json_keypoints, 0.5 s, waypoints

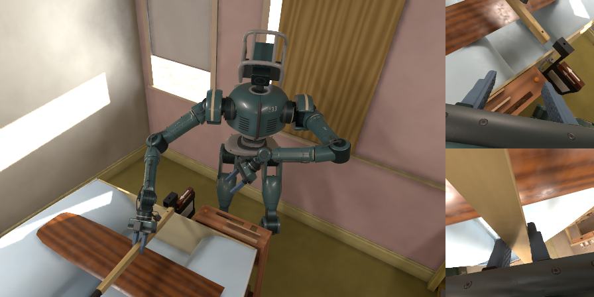R 620 -475 780, 72 -9 -69, 25 96 14, 24. L 357 -110 927, 21 -66 -72, -96 -29 -1, 70. Base. Camera 1414 -127 1873, -82 -2 -58, -5 100 4
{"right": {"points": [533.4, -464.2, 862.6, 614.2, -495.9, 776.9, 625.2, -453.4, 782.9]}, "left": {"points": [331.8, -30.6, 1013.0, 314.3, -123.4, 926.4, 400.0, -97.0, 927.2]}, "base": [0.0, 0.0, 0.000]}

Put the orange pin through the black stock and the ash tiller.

{"right": {"points": [535.7, -531.0, 804.9, 591.8, -567.7, 704.8, 600.0, -549.4, 704.8]}, "left": {"points": [296.8, -64.9, 880.7, 258.2, -150.6, 793.7, 347.5, -144.0, 793.6]}, "base": [0.1, 0.1, 0.000]}
